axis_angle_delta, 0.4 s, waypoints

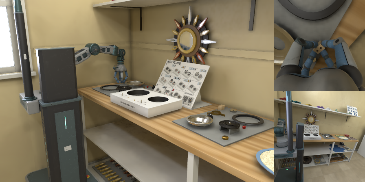R 205 -670 34, 0 0 -100, 93 -37 0, 17, tips 0 -19 154, 24 0 157, 0 17 154, -23 0 157. Base. Camera -1688 443 505, 80 -54 -25, -56 -83 -2

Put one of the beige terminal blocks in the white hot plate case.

position: -1.0 0.3 7.6; rotation: -0.23 0.00 -0.97 0.5; gripper: 0.2; thumb: 0.0 0.8 -0.4; index: -2.1 0.0 -1.1; middle: 0.0 -1.2 -0.7; ring: 2.1 0.0 -1.1
base: 0.0 0.0 0.0
